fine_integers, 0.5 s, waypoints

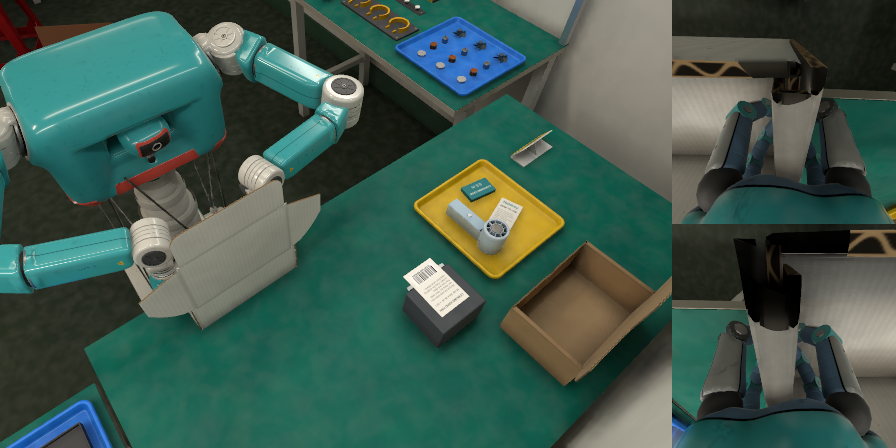R 475 -105 14, 1 1 -100, 67 74 1, 12, tips 0 -16 121, 10 0 118, 0 10 118, -16 0 120. L 456 131 14, 1 0 -100, -76 65 -1, 13, tips 0 14 121, 11 0 120, 0 -12 119, -13 0 121. Base. Camera 1050 -123 941, -47 35 -81, 59 81 0
47495,-10481,1408,11239,29299,197,1238,0,-1619,12054,951,0,11803,0,959,11772,-1642,0,12040,45637,13147,1418,-13052,28506,-64,1276,0,1384,12115,1132,0,12003,0,-1232,11859,-1340,0,12060,0,0,0

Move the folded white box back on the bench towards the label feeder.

46741,-9625,2954,11468,29271,225,0,0,-511,11537,-252,0,11063,0,-147,11123,130,0,11112,45159,13904,3121,-12873,28565,-141,0,0,683,11719,135,0,11409,0,-739,11571,-232,0,11466,-19,0,1
